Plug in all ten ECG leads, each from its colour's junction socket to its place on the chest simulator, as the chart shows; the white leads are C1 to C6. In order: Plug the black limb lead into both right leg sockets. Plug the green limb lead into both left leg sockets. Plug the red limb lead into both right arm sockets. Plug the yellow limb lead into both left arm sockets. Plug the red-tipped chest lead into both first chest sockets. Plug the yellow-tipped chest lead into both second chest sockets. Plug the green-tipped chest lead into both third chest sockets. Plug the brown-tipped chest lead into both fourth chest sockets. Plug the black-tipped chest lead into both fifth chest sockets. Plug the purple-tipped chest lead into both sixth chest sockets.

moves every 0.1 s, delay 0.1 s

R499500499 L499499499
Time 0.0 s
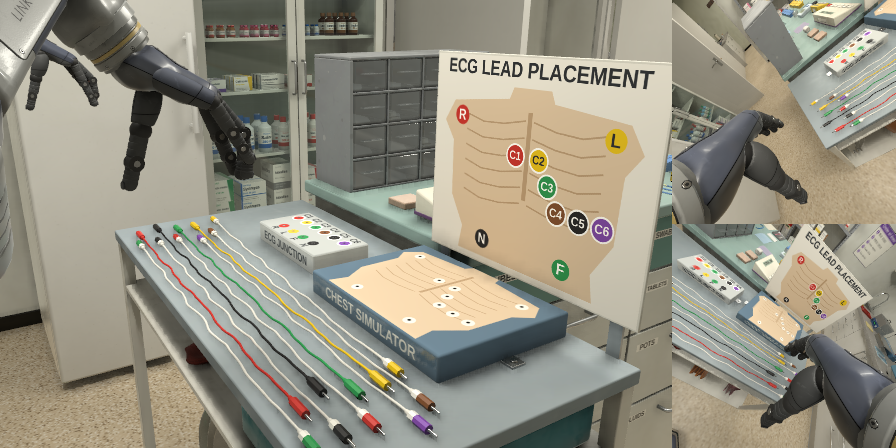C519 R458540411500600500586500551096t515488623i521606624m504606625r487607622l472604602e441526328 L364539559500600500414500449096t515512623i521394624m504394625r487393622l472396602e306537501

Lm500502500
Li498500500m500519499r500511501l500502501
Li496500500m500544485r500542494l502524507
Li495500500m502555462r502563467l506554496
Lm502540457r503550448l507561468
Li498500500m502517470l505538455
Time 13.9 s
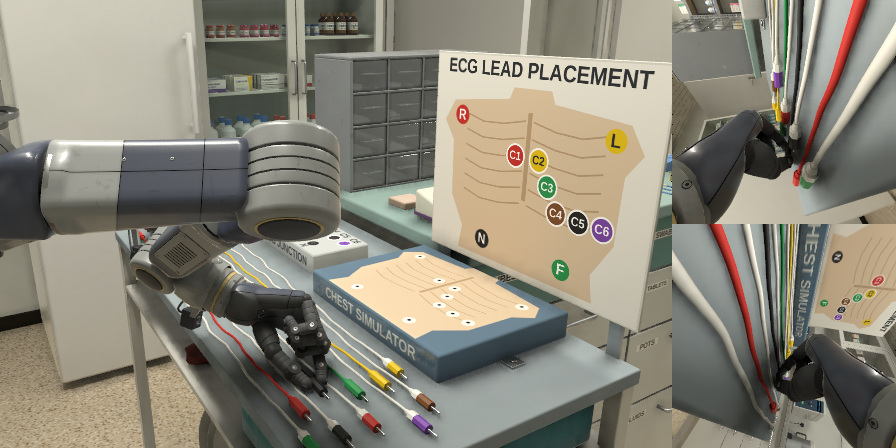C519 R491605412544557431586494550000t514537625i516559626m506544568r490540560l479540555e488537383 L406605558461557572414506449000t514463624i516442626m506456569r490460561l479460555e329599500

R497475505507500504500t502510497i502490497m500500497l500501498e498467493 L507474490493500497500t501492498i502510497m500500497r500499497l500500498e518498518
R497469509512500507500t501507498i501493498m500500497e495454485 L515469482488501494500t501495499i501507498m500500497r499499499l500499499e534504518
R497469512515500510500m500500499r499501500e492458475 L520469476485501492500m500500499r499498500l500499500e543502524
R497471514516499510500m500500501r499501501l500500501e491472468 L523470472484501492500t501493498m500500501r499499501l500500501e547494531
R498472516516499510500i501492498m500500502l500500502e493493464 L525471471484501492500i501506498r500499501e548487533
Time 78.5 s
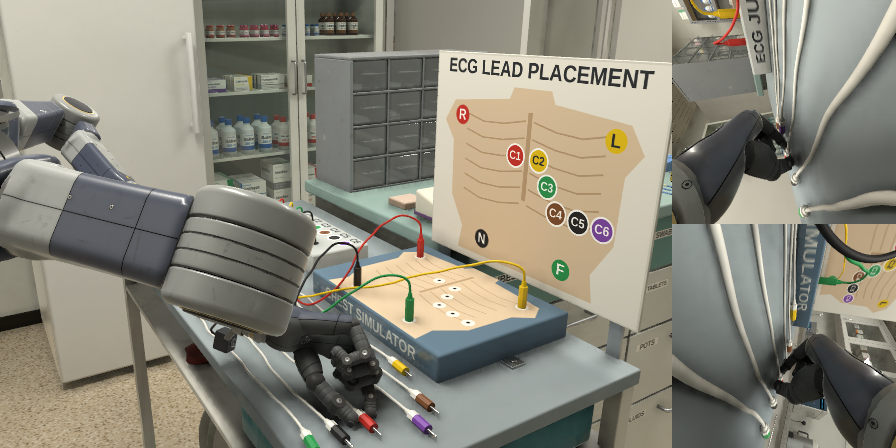C519 R505605395543558430587495549001t513535625i516559626m506544574r490540566l479539559e482543351 L421605541460557572415505448002t513465624i515440626m506457574r490459566l478461560e370548545

Rt502508497i501492497m500500498r500500498l500500499 Lt502496499i501505498r500500499
Rt502511496i502489495m500500497r500500497l501500497 Lt502491497i501509496m500500497r500500497l501499498
Rm500500497r500500497 Lt503488496i502511495l501499497
Ri502489496m500500497r500500497l501501497 Lt502490497m500500497r500500497
Rm500500497r500500497 Lm500500497r500500497l501500497
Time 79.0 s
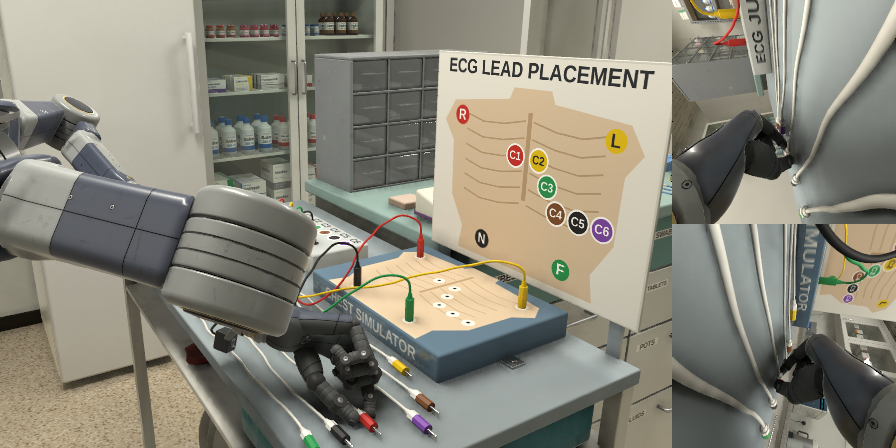C519 R505605395543558430587495549000t514536624i516558625m507544571r490540564l479539557e482543350 L421605541460557572415505448000t514463624i516441626m506456572r490459564l479461558e370548545

Rm500500497r500500497l500500498 Lm500500497r500500497
Rm500500497r500500497l500500498 Lm500500497r500500497l500500498
Lm500500497r500500497l500500498
Rm500500497r500501497l500501498 L498501499
R498493501501500501500 L499495498499500500500m500500497r500499497l500499498
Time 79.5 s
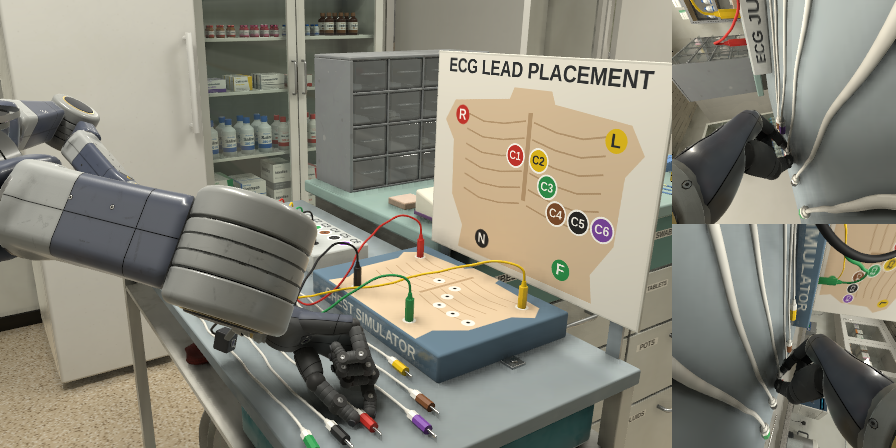C519 R505605395543558430587495549000t514536624i516558625m507544567r490540559l479540554e482543350 L421605541460557572415505448000t514463624i516441626m507456568r490460560l479460554e370548545

R497484502502499502500m500500497l500501498e499487497 L499487497498500499500
R492479499506499504500t501508498i501491498m500501498r500501499e494483484 L496481494494501497500t501493498i501508498m500500497l500499498
R484478495511499508500t501505499i500494499m500501499r499502500 L490479490488502495500t501496499i501505499m500499499r500498499l500499499
R478481491514498510500m500500502r499501501l500500501 L484481486485503494500m500500501r500499501l500500501
R475486488515498511500i501494498m500499503r500500502l500499502 L479486484485503494500i501506498m500500502r500500502
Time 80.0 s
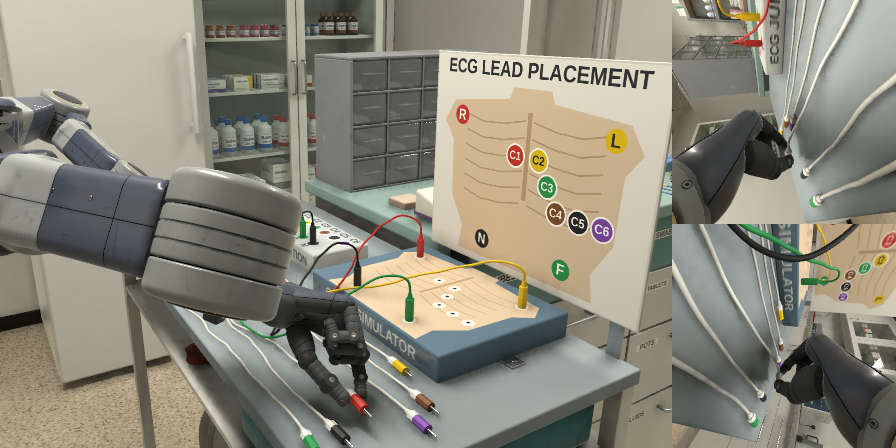C519 R501597395539567437587497550001t514536624i516558626m507545563r490542557l478541551e478537343 L419598538464566566414504449000t514464624i516441626m507456564r490458557l478459551e363545546

R474488489515498511500l501499502 L478489484485502494500m500500502l501501502
R475487490515498511500m500500502l501499502e455489457 L479489485484502494500m500500502r500500502e450494491
R478480493514498510500i501495498r500500501e452485462 L481487486485503494500i501505499r500500501e449491486
R479470496513498509500t501507498i501494498e452484469 L483482486485503494500l500500501e449495482
R486461503512498509500t501506498e463484480 L489473486485502494500e459494484
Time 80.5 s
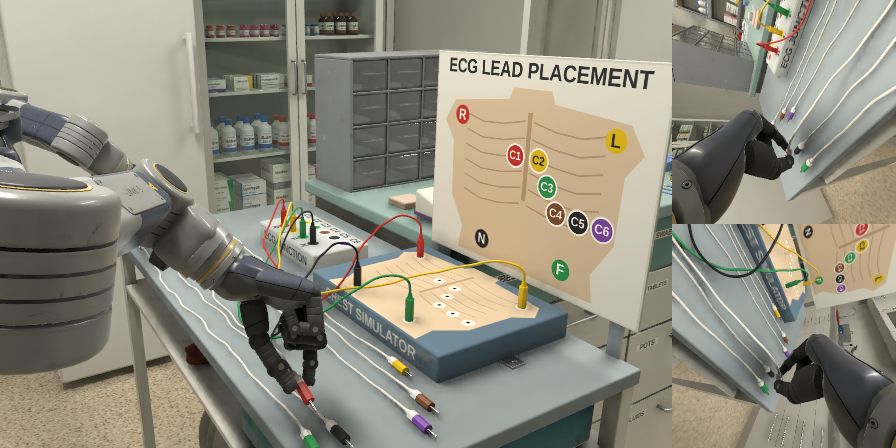C519 R488590391525588460585500553001t514535625i516558626m507544567r490542559l479540554e456530319 L409592529476586545412500453001t514464624i516441626m507456567r490458560l479460554e336541543

R495455512511499509500t501507498i501493498e483485492 L495462487486502494500
R504459525511499508500t501508498i501492498m500500499r500500499l500501499e509488507 L507458492487502495500t501494498i501506498
R511469537511498508500t501509497i501491497m500500498r500501498e528491517 L519459499487502496500t501493498i501507498
R516480544511498509500t502510497i502490497m500500497l500501498e538496526 L530467506486503495500t501492497i501508497m500500499r500500499l500499499
R519489547511499509500t501507498i501492497r499501498e539500528 L538478512486503495500t501491497i501509497m500500498r500499498l500499498
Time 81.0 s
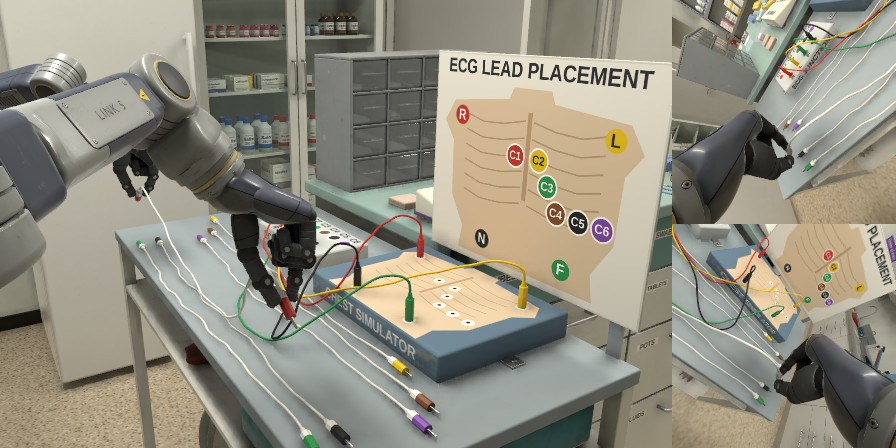C519 R485569402512598481583501556000t514536624i516558626m507544566r490542559l479541553e452523318 L410573523487597522410497457000t514464624i517442626m507456567r490458560l478460554e325536538

R521495547511499508500t501505499i501495499m499500500r499500500e536505529 L542488516486502495500i501508497m500500497
R524497545511498507500t501506498i501494498m500500502l500499501e532511528 L543494518487502494500t501494499i500505499
R528498542511498507500t501508498i501493498e528514528 L542497520488502494500m499500500l501500500
R532498539511499507500i501491497m500500501e524515526 L542498520487502494500t501493498i501507498m500500501r500501501
R535499537511499507500t501509498m500500499r500500499l501501499e522519527 L542499520487502494500t501492498i501508497
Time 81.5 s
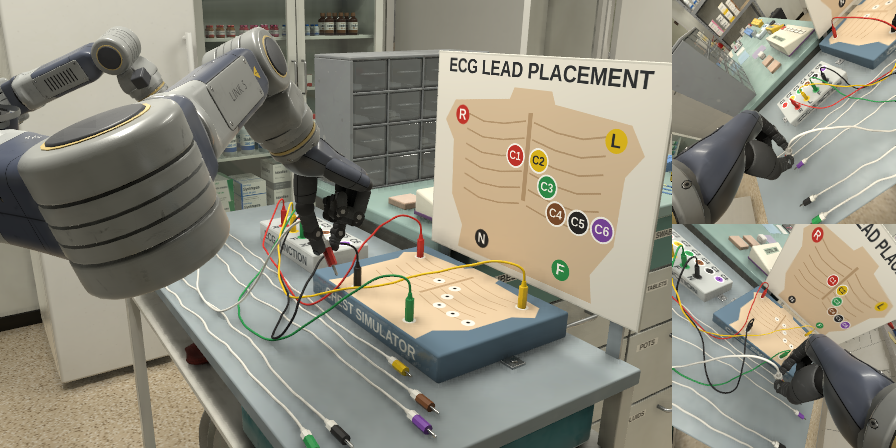C519 R498566428496600501581503559000t514535624i516558626m507544566r489542558l478540553e471526334 L434566531497600497407496463000t514464624i516441626m507456564r490457558l478459552e339540544

R538500535511499507500t502511497i502490497m500500498e520519528 L542500521488502495500t501491497i501509496r499500499
R540501533511499507500i502489496m500501497r500501498l500501498 L542501521488502495500t501490497i501510497m500499499l500500499
R541501532511499507500 L542500521488502494500t502489497i502510497m500499498r500499498
R541501531511499507500e515517533 L542501522487502494500l500499499
R541501531511499507500e513515537 L542501522487502494500e540505498
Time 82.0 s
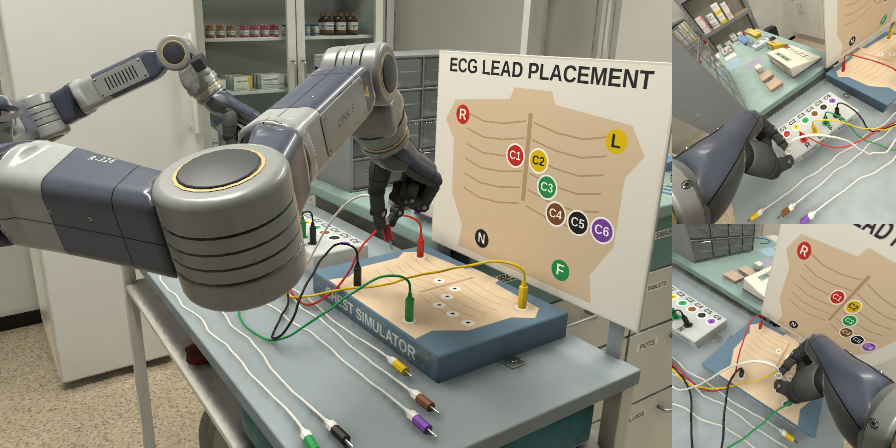C519 R518565449480596521579503562000t514536625i516557626m507545563r490543557l478542551e482536350 L458566542506596472405496468000t514463624i516442626m507455564r490458557l478459552e358546546

R541503531511499507500e512515541 L540506520488502494500
R539509531511498507500e509515544 L538513519488501494500
R529523522511499506500 L526526513488501495500
R515537511510499506500 L511535505490501496500
R504539502507500504500 L500534500494501497500
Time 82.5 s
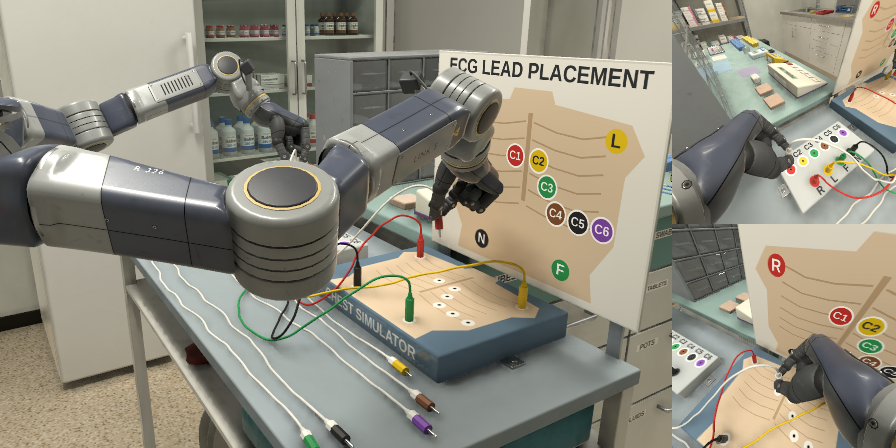C519 R539570467466585539576501565000t514536625i516557626m507545563r490543556l478542551e487545371 L479572552513585449404499473000t514463624i516442626m507455563r490457557l478458551e378551543

R498530498 L496525498t501491497m500500499r499499499
R497516497t502510497i501491497r500500499 L496514498t501494498i501506498r499500499
R498506498t502507498i501494498 L498505498t501496498i500505498m500501501r500501501l500501501
Rt501505499i500495499m500499502r500499501l501500501 Lm500501503r500501502l501501502
Rt501505498m500499503r500499503l501499502 Lm500501504r500501503l501501502
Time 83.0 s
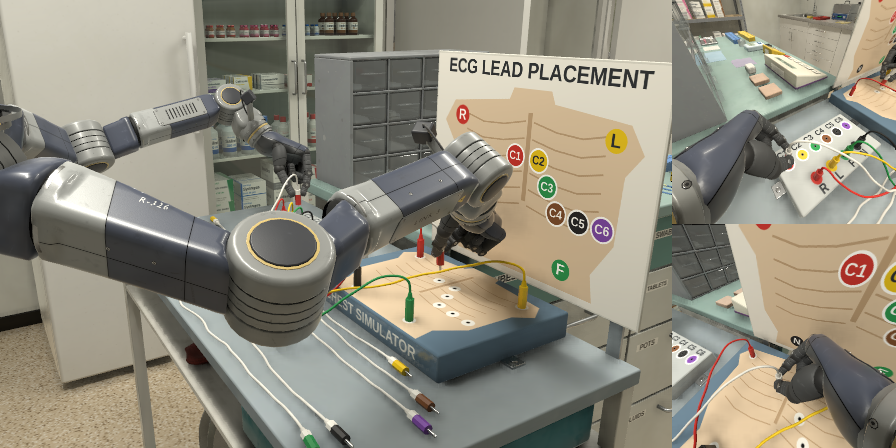C519 R539583467462582544576500565001t514536625i516557626m507545563r490543556l478542551e485555372 L479583552515582444404500474001t514464624i516442626m507455563r490457556l478458551e378559541

Ri501494498m500499503l501499503 Lt501494499i501504499l501501502
R499499499r500500502
hold
hold
R499503498504500501500 L499504500497500499500
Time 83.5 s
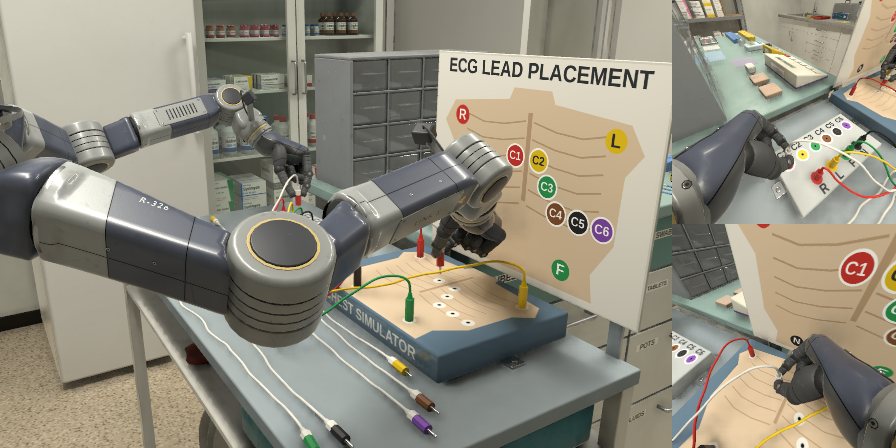C519 R540584467463582544576500565001t514535624i516557626m507544566r490542559l479541554e485555372 L479584552515582444404500473000t514464624i516441626m507456567r490458559l479460554e378559541

R500506497507500502500 L499509500494500499500
R500506498505500502500 L499509500
R499504499 L499504500
R498504499 L499503499
R499504499e501498502 L499503499
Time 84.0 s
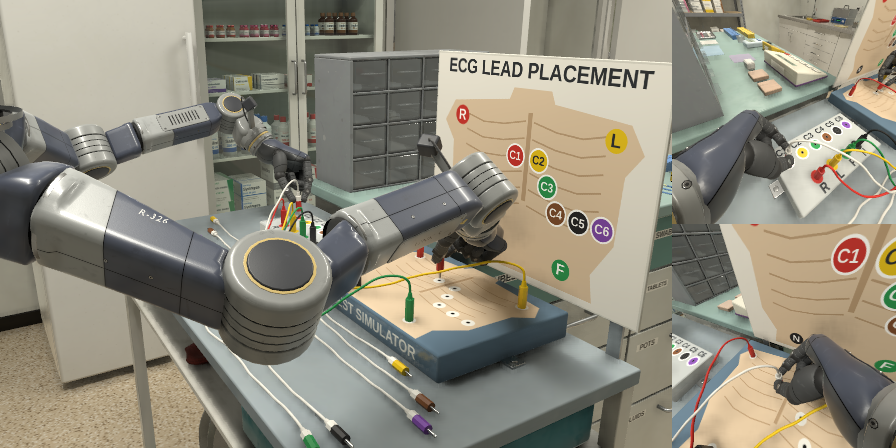C519 R540586467460578549576498565001t514535624i516557626m507544566r490542559l479541554e484559371 L479587552516578440404499474000t514464624i516441626m507456567r490458559l479460554e379561540

L499502499
R499501499 L499502499
hold
L499501500i500506498m500500501r500500501
L499501500499500500500t500494498i500507498
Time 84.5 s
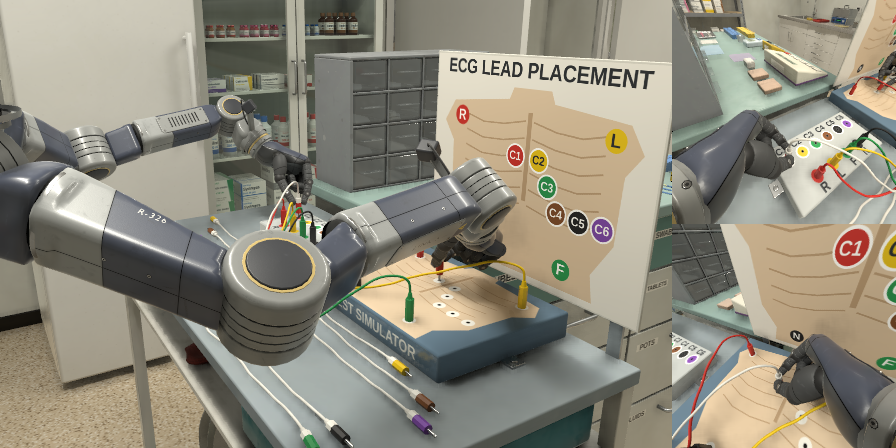C519 R540587467461578549576498565001t514535624i516557626m507544566r490542559l479541554e484559371 L479588552516578440404499473000t515464624i516441626m507456567r490458559l479460554e379562540

Lt500493498i501508498m500500499r500500499l500500499
L499500499500500500500t500491497i501509497m500500498r500499498l500499498
Lm500500497r500499497
Lt501489497i502510497l500499498
Lt501492498i501507498m499499498r500499498
